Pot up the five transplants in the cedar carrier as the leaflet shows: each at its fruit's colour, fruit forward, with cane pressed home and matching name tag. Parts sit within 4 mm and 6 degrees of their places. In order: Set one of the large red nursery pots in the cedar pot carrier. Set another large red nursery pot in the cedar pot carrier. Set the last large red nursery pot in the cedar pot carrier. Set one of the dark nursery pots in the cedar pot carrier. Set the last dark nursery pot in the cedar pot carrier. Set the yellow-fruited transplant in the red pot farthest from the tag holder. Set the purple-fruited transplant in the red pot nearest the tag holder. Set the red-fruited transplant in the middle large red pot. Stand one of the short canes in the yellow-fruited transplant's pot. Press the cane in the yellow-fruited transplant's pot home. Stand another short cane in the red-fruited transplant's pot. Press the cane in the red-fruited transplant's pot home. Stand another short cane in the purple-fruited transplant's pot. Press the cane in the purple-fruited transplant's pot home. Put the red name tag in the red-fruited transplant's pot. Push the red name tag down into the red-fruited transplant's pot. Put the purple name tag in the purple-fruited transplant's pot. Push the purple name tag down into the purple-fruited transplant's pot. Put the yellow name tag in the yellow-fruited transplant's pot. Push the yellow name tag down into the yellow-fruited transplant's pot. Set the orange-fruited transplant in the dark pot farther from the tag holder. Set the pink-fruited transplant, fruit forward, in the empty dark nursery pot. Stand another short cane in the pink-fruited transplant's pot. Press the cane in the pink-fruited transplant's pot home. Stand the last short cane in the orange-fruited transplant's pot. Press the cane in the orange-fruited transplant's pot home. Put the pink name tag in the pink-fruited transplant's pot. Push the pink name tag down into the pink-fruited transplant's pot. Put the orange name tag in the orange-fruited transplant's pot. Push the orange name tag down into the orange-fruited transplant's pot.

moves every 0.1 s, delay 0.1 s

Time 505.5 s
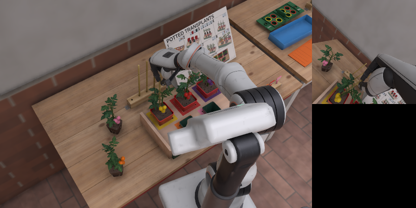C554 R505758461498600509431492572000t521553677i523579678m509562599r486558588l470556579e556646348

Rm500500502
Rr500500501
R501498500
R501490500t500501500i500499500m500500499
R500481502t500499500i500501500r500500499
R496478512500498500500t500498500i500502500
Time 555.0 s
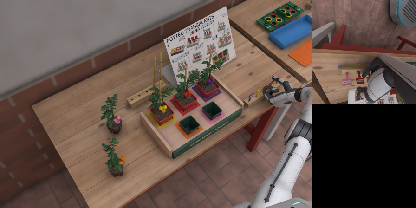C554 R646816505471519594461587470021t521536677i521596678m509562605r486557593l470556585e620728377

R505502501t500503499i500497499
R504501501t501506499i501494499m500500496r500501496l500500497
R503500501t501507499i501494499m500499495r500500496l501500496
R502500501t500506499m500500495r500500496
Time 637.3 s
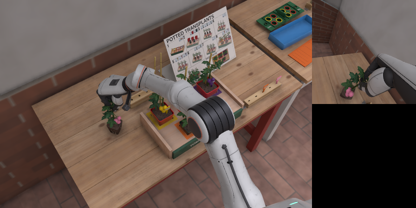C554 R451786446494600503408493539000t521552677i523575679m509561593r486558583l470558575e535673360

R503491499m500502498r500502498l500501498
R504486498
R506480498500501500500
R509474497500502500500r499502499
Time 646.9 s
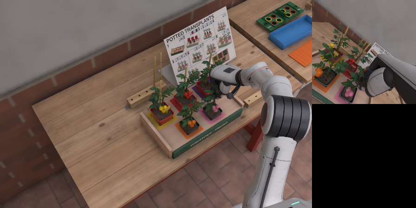C554 R565782463496600505440493580000t522551677i523575679m509563589r485561579l469559572e578660353

Rt500500499i499506501
Rt501500499i499511502
Rt501497500i499512500m500499502r500499502l500499502
Rt500490500i498521499m500499508
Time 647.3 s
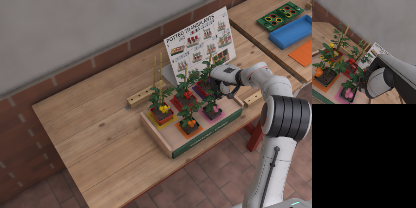C554 R565782463496600505440493580000t522548677i523575679m509563589r485561579l469559572e578660353

Rt499486500i498516499m500500507r500497508l501497507
Rt499487500i499515500m500500504r500498506l501499504
Rt499494500m500498506l501498508
Rt500499500i500503499m500498506r501498505l501499506
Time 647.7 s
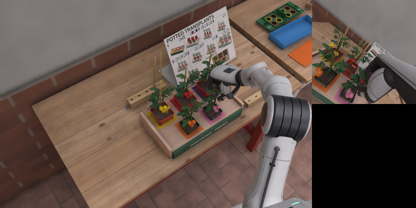C554 R565782463496600505440493580021t522536677i522594679m509563597r486558585l469557577e578660353

Rm500499505l501499505
Rm500500503r500500503
Rm500501503r500501502
Rr500501502
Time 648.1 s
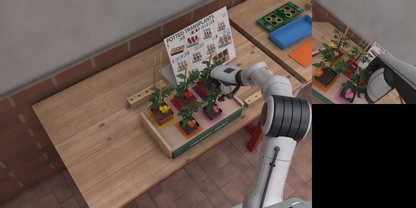C554 R565782463496600505440493580025t521533677i522599678m509561604r486557591l470555584e578660353

Rr500500502
hold
hold
R500485499
R500471499
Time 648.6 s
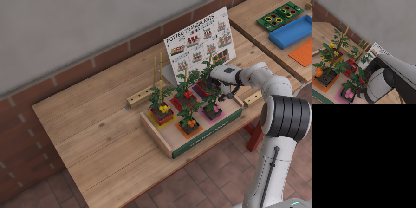C554 R565781463496600505440494580026t521533677i522599678m509561605r486557594l470555584e578660353

R500460499501500500500
R498458500t500502500i500499500
R493455508t500503500
R486457517499501500500t500506499i500495499m500500497r500501497l500501498
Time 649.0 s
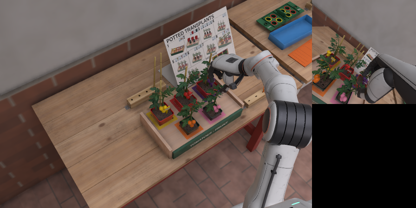C554 R565764464496600506440492580024t521534677i522599678m509561605r486557594l470555584e576656346

R479465526499502500500t500501500i500501500m499500500r499500500l501500500
R474475533500502500500t500503500i500498500m499500500r499500500l501500500
R472488537500502500500t500498501i499501501m500500502r500500502l500500501
R471498537501502500500t500501500i499499500r500500501
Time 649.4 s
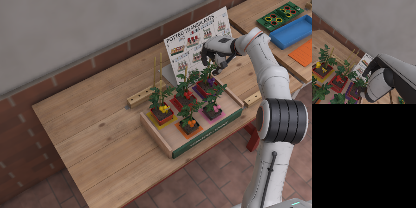C554 R555751476496600505442494581020t522538676i522597678m509561604r486557593l470555584e573658349

R477504529t500498500
R484504520502501501500i500499500
R492501509
hold
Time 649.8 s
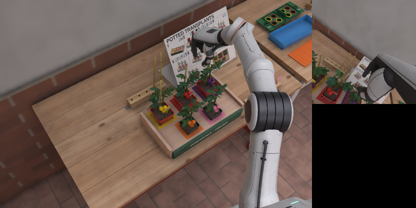C554 R546752488496600505444494582022t521536677i521598678m509561605r486557594l469556584e570665360

hold
hold
hold
hold
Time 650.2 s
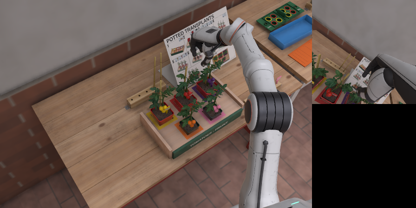C554 R546752488496600506444493582022t521536677i522598678m509561605r486557594l469556584e570665360

B504501500
B516504500
B532507500
B543510500
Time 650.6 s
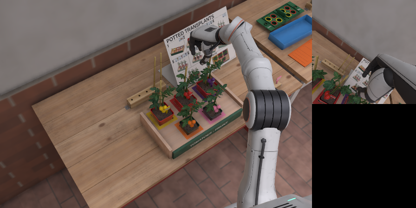C554 R544752492496600507444492582022t521536677i522598678m509561605r486557594l469556584e568665362

B548511499
B545510499
B535508500
B520504500
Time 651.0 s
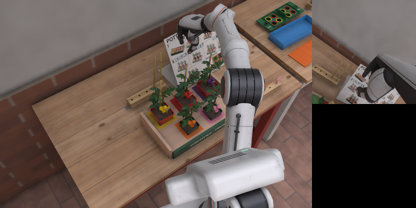C554 R532753509496600506444493583022t521536677i522598678m509561605r486557594l469556584e557665379

hold
hold
R501499499
hold
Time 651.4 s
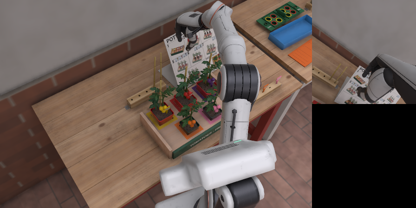C554 R531752511496600506444493583022t521536677i522598678m509561605r486557594l469556584e554664382

hold
hold
hold
R496503505
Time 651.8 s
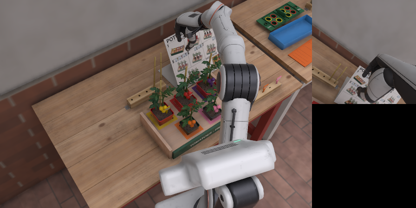C554 R530753512496600506444493583022t521536677i522598678m509561605r486557594l469556584e554665383

R491508511
R487511516
R487510517
R489508514
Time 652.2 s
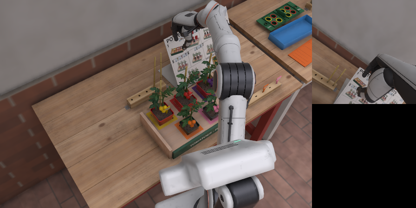C554 R527756516496600505444493583022t521536677i522598678m509561605r486557594l469556584e553669388

R492505509
R496502504501500500500
hold
hold
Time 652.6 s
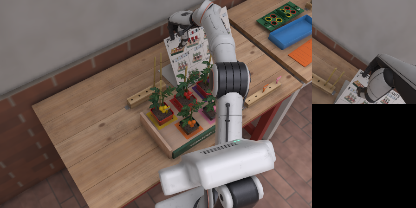C554 R523759521496600505444494582022t521536677i522598678m509561605r486557594l469556584e552673392

hold
hold
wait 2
R488500493
R475501487
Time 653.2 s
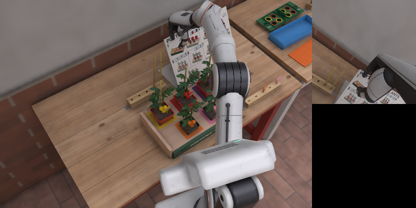C554 R523759521496600506444493582022t521536677i522598678m509561605r486557594l469556584e552673392

R465501482
R464504481t500503500i500497500
R471511484t500509500i500491500
R482518490t500512500i501488500
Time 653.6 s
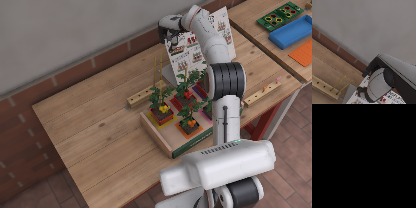C554 R510760514496600506444493583021t521537677i522597678m509561605r486557594l469556584e547669387

R492522495t500511500i501487500
R498520498t500500499i500497499
R501512499t500504498i500494498m500500498r500500498l501500499
Rt500503500i500497500m500501500r500501500l501500500
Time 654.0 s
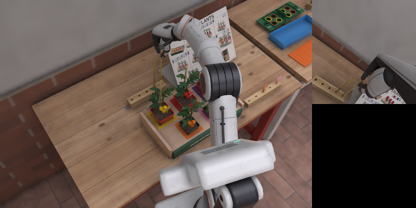C554 R505769512497600506444493582003t522548676i523583678m509561605r486557594l469556584e545670388

Rt500501501i500498501r500500501
Rt500501501i500498501m500500501r500500501
Rt500504500i501496500
Ri501495500
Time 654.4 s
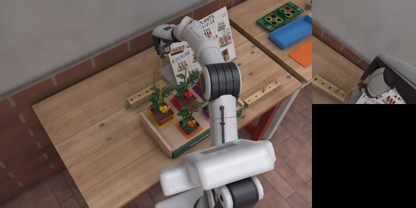C554 R505770512496600506444493582001t521550676i523581678m509562605r486557594l470556584e545670388

Rt500505500i501494500
Rt500503499i500496498m500500499
Rt501507497i501492496m500500496r500501496l500500497
Rt501511496i502489495m500499495r500500496l501500496
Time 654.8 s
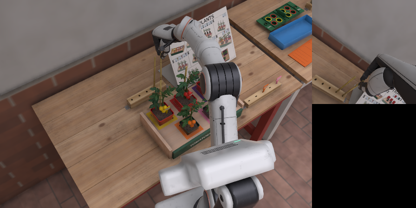C554 R505770512496600506444493582000t521552677i523578679m509562605r486557594l470556584e545670388

Rm500500495r500500496l501501496
Rm500500495r500500496l501501496
Rm500500496r500500496
Rm500500496r500501496l500501497
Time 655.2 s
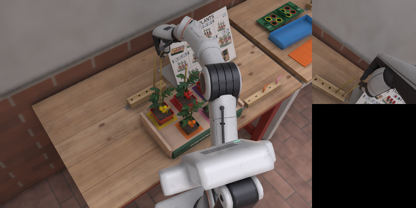C554 R505770512496600506444493582000t522553676i523577678m509562599r486557588l470557579e545670388

R500497499m500500496r500501496l500501497
R500487499m500500496r500501496l500501497
R500475498m500500496r500501496l500501497
R502466497
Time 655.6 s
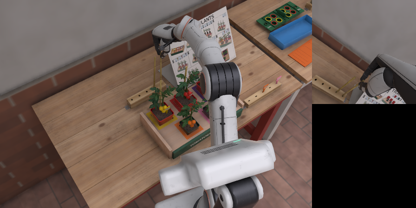C554 R505768512496600506444493582000t522553676i523577678m509562593r486558583l470558575e545669388

R504461496500499500500m500501497r499502498l500501498
R508455494
R511451491500498500500
R513449489i501490497m500501499r500502499
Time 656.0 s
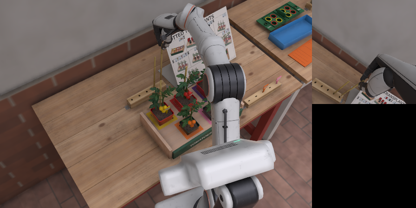C554 R507752510496600506443493582000t522553676i523577678m509563590r486560580l469559573e546665383

R513450490499498500500
R513449490
R513450490499498500500
R512449489499498500500
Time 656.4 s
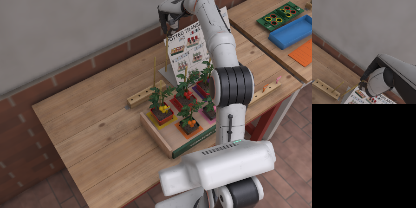C554 R512733507496600507441492581000t521553676i523577678m509564589r486561579l469559572e549660376

R512449490499498500500
R513449490
R513450489499498500500
R515451487
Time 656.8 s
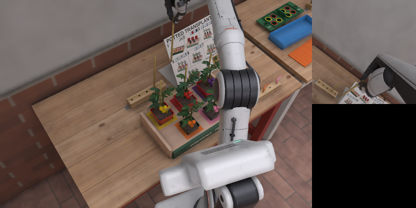C554 R517710503495600507439492579000t521553676i523577678m509564589r486561579l469559572e551658372

R519453485499498499500
R526461480499497499500
R533472475
R539484470499498500500
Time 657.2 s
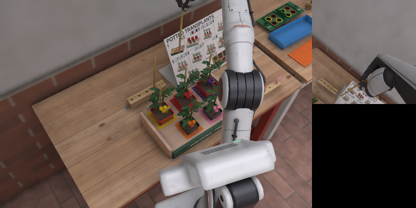C554 R526688496496600506437492577000t521553676i523577678m509564589r486561579l469559572e553657371

R541495468499498500500
R542506468499498500500
R540513470498498500500
R538522471498498500500
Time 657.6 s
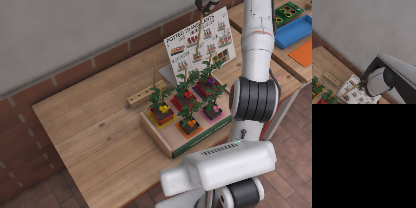C554 R543685484495600507435492575000t521553676i523577678m509564589r486561579l469559572e558651359

R536528472499498499500
R533531475499498499500
R529530478498498499500
R522526483498498499500
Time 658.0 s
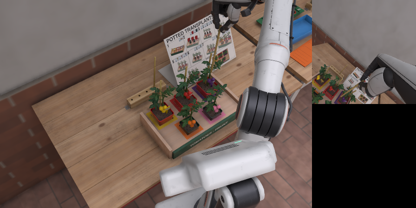C554 R559696472495600507433491574000t521553676i523577678m509564589r486561579l469559572e559648349

R515518488
R508509493
hold
hold
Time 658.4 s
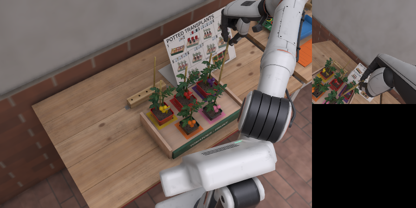C554 R566704467495600506432492573000t521553676i523577678m509564589r486561579l469559572e560648346

hold
hold
hold
hold
R496511496501500501500
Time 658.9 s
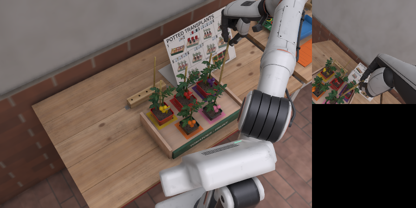C554 R566705467496600505432493573000t521553676i523577678m509564589r486561579l469559572e560648346

R492524494502500501500
R494535496502500501500
R497541498
R500546499
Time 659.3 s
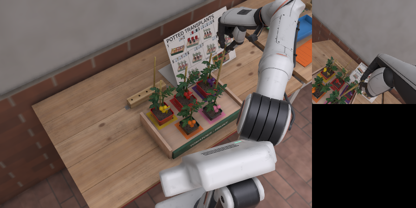C554 R564712465495600507432491572000t521553676i523577678m509564589r486561579l469559572e559647344

R500546499
R500543500
R501540499
R500534499
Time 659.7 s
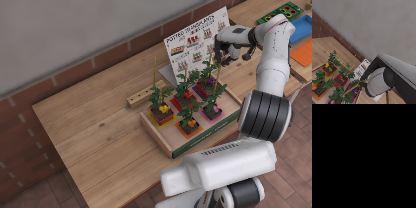C554 R564732465494600507432491572000t521553676i523577678m509564589r486561579l469559572e560648347

R500524499
R500511499
R500503499
hold
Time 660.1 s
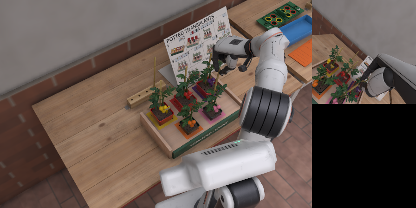C554 R564745466494600507432491572000t521553676i523577678m509564589r486561579l469559572e561649350

hold
hold
hold
hold
R500509500
